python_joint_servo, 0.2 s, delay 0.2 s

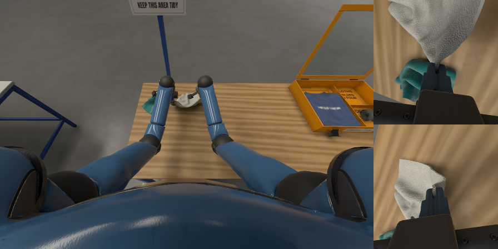R joints -14 32 82 -9 -91 66, 684 -106 143, 41 -7 -91, -75 -60 -29, 3. L joints -13 31 82 -4 -97 -82, 660 101 132, 30 0 -95, -95 6 -30, 4. Torso joints 679. Base. Head 0 60. Camera 97 0 788, 50 0 -87, 0 -100 0
right.servo_j([-0.238, 0.554, 1.428, -0.161, -1.586, 1.143])
right.gripper.move(0.003)
left.servo_j([-0.220, 0.545, 1.438, -0.066, -1.684, -1.430])
left.gripper.move(0.004)
torso.move(0.679)
base.move(0.000, 0.000, 0.000)
head.move(0.001, 1.048)

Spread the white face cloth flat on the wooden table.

right.servo_j([-0.221, 0.509, 1.605, -0.151, -1.657, 1.284])
left.servo_j([-0.233, 0.501, 1.614, -0.089, -1.721, -1.413])
left.gripper.move(0.000)
head.move(0.003, 1.046)
